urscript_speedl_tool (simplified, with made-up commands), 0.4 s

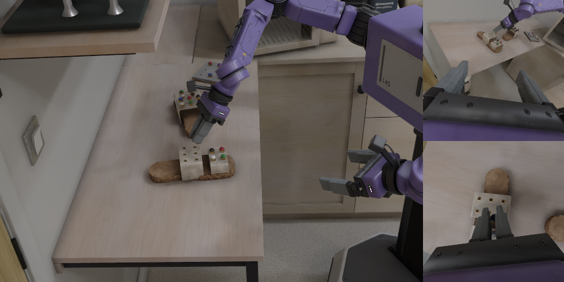R -108 913 1256, -54 81 -22, -38 0 92, 14. L 221 769 908, -64 38 66, 69 -9 72, 94. Camera 1024, -4 59 80, 100 7 0

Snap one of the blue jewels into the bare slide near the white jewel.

right: speedl(in_tool([0.016, -0.040, 0.015, 0.00, 0.00, 0.00]), a=5)
right: rq_move(255)
left: speedl(in_tool([0.000, 0.000, 0.000, 0.00, 0.00, 0.00]), a=5)
left: rq_move(0)
